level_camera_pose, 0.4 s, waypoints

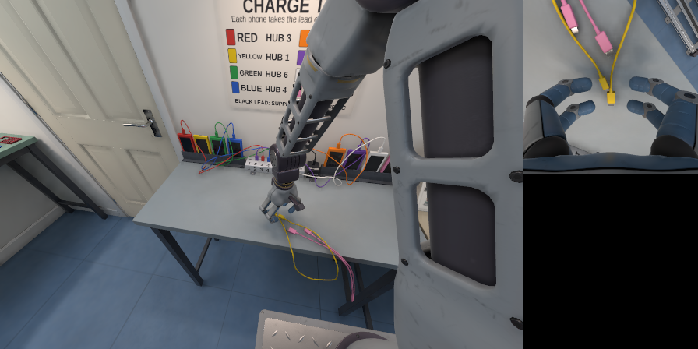R 66 522 368, 0 100 0, -84 0 -55, 46, tips 19 -31 131, 18 31 130, -18 31 130, -18 -31 130. Base. Head 9 42. Camera 1415, 0 67 74, 100 0 0
R516631342500600500416500445046t500500500i500500500m500500500r500500500 B500500500 E500500

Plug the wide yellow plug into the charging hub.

R515632344509599487416500446032t500509500i500492500m500492500r500508500
